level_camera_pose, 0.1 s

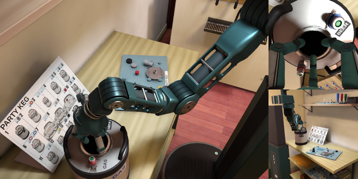R -121 663 389, 0 100 0, 100 0 -4, 46, tips 0 -31 153, 27 16 152, -27 16 152. Base. Camera 1705, 0 73 68, 100 0 0
R470666347500600500600500496046t500500500i500500500m500500500 B500500500

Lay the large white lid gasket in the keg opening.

R470666347500600500600500496044t500502500i498499500m502499500
